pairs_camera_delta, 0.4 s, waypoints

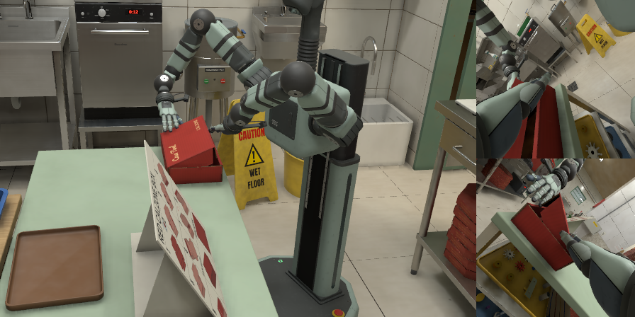R -235 -86 1935, 2 99 12, 22 12 -97, 29, tips 47 87 63, 25 127 72, 3 131 83, -15 122 82. L -40 -36 1827, -9 85 52, 48 50 -73, 25, tips 47 -87 63, 22 -121 81, 3 -129 84, -15 -121 81. Base. Camera 1674, 5 -90 -44

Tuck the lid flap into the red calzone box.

R: position x=+0 y=+10 z=+7 rotation rx=+4.3 ry=-0.1 rz=+1.0 grip=-22 thumb thumb_x=+0 thumb_y=+0 thumb_z=+0 index index_x=-2 index_y=-34 index_z=+28 middle middle_x=+0 middle_y=-10 middle_z=+11 ring ring_x=+0 ring_y=+0 ring_z=+0 | L: position x=+13 y=-20 z=-6 rotation rx=+0.9 ry=-0.6 rz=+0.8 grip=+1 thumb thumb_x=+1 thumb_y=+0 thumb_z=+0 index index_x=+0 index_y=+0 index_z=+0 middle middle_x=+1 middle_y=+0 middle_z=+1 ring ring_x=-1 ring_y=-5 ring_z=-4 | base forward=+0 left=+0 turn_left=+0.0
